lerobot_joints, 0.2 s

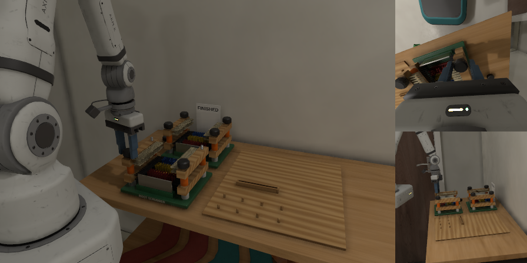R joints -30 21 138 1 20 -157, 359 173 126, 0 1 -100, -10 99 1, 40. Torso joints 535. Camera -41 -498 491, 66 65 -38, 69 -72 -2
{"j1.pos": -29.9, "j2.pos": 21.5, "j3.pos": 138.4, "j4.pos": 0.6, "j5.pos": 19.8, "j6.pos": -156.7, "grip.pos": 37, "t1.pos": 535.4}

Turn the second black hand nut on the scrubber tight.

{"j1.pos": -29.9, "j2.pos": 21.6, "j3.pos": 138.4, "j4.pos": 0.6, "j5.pos": 19.8, "j6.pos": -162.7, "grip.pos": 0, "t1.pos": 535.4}
